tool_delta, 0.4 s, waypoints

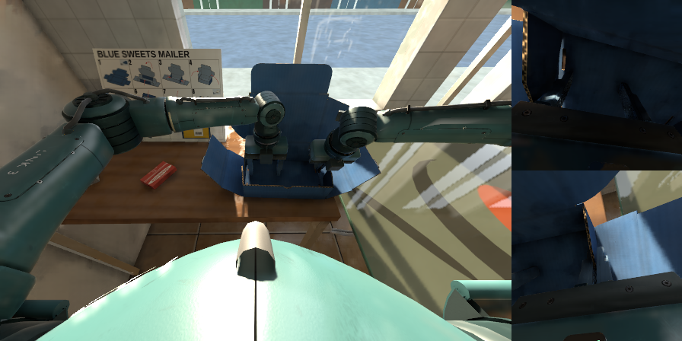R 197 382 360, 1 92 39, 100 0 -1, 3. L 28 404 355, 0 100 0, 100 0 -3, 74. Base. Head 0 49. Camera 418, 0 75 66, 100 0 0

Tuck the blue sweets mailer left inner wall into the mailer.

R499498508501498498501 L495500473500499497486 B500500500
